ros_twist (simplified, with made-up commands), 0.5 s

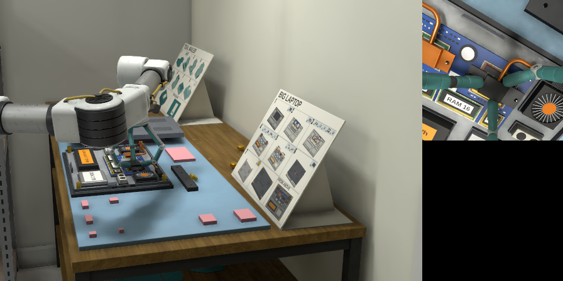R 563 -61 16, 2 9 -100, -5 -100 -9, 30, tips 0 -20 167, 19 11 168, -19 11 167. Base. Camera 255 -1649 553, 31 91 -27, 95 -32 1

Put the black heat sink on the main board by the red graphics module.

twist: {linear: {x: 0.000, y: 0.000, z: 0.000}, angular: {x: 0.00, y: 0.00, z: 0.00}}
gripper: {position: 0.043}
thumb: {thumb_x: 0.000, thumb_y: -0.020, thumb_z: 0.003}
index: {index_x: 0.027, index_y: 0.010, index_z: 0.008}
middle: {middle_x: -0.025, middle_y: 0.010, middle_z: 0.006}
cmd_vel: {linear: {x: 0.000, y: 0.000}, angular: {z: 0.000}}
